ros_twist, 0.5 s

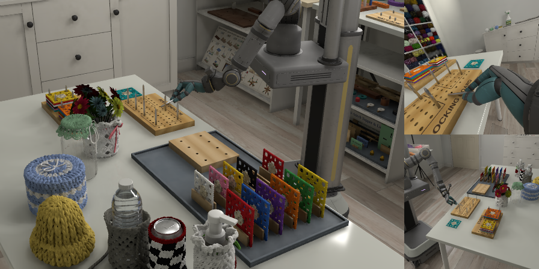R 531 177 35, 80 35 -48, 40 -92 0, 0, tips 12 29 105, 14 44 106, 5 37 59. Base. Camera 921 1975 828, -24 -86 -45, -97 26 1

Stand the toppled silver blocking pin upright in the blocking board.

twist: {linear: {x: 0.014, y: 0.004, z: 0.035}, angular: {x: -0.24, y: 0.59, z: -0.01}}
gripper: {position: 0.000}
thumb: {thumb_x: 0.000, thumb_y: 0.000, thumb_z: 0.000}
index: {index_x: 0.000, index_y: 0.000, index_z: 0.000}
middle: {middle_x: 0.000, middle_y: 0.000, middle_z: 0.000}
cmd_vel: {linear: {x: 0.000, y: 0.000}, angular: {z: 0.000}}
